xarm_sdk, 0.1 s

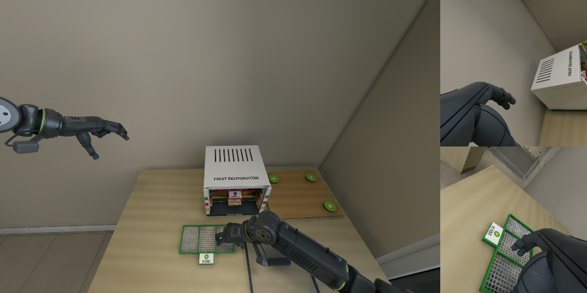R 326 -47 62, 0 0 -100, 22 98 0, 76, tips 12 -6 104, 20 84 105, 5 83 105, -8 34 55, -18 33 50. L 482 297 422, 14 -16 -98, -68 70 -21, 77, tips 13 6 104, 20 -84 105, 5 -84 105, -8 -33 55, -18 -33 50. Base. Camera 137 -1 718, 74 -3 -67, -4 -100 0
right.set_servo_cartesian([326.1, -47.1, 61.8, 179.8, -0.1, 167.3])
right.set_gripper_position(807)
right.move_thumb(12.5, -5.6, 103.9)
right.move_index(20.1, 83.7, 105.5)
right.move_middle(5.2, 83.3, 105.1)
right.move_ring(-8.0, 34.1, 55.3)
right.move_little(-17.8, 32.7, 50.1)
left.set_servo_cartesian([481.9, 296.6, 422.0, -167.8, -0.2, -136.2])
left.set_gripper_position(809)
left.move_thumb(13.0, 5.6, 104.5)
left.move_index(19.8, -83.5, 105.3)
left.move_middle(5.4, -83.8, 105.4)
left.move_ring(-8.0, -33.4, 55.4)
left.move_little(-18.0, -32.6, 49.7)
base.move(0.0, 0.0, 0.0)

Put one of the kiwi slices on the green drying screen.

right.set_servo_cartesian([351.9, -133.6, 64.3, 179.9, -0.1, 155.3])
right.set_gripper_position(803)
right.move_thumb(12.4, -6.3, 104.4)
right.move_index(20.2, 84.6, 105.5)
right.move_middle(5.2, 83.5, 105.1)
right.move_ring(-8.0, 34.1, 55.4)
right.move_little(-17.6, 32.7, 50.2)
left.set_servo_cartesian([482.0, 296.4, 422.0, -167.9, -0.1, -136.1])
left.move_thumb(13.2, 6.2, 104.1)
left.move_index(19.8, -84.3, 105.3)
left.move_middle(5.4, -84.2, 105.4)
left.move_ring(-8.0, -33.7, 54.8)
left.move_little(-18.0, -32.9, 49.7)
base.move(0.0, -0.1, 0.0)
